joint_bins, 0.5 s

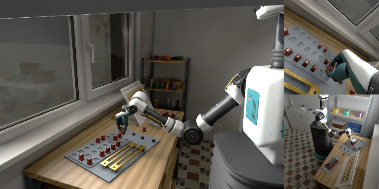R joints 39 4 84 -11 -84 22, 619 -300 92, 0 0 -100, 91 -42 0, 6, tips 15 30 124, 16 58 126, 7 44 70, -10 40 62, -21 39 56. Torso joints 287. Base. Camera 378 619 544, 13 -96 -25, -99 -14 2

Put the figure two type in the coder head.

99 199 155 199 129 133 0 128 128 128 128 128 128 128 128 128 128 128 128 128 128 128 128 128 128 128
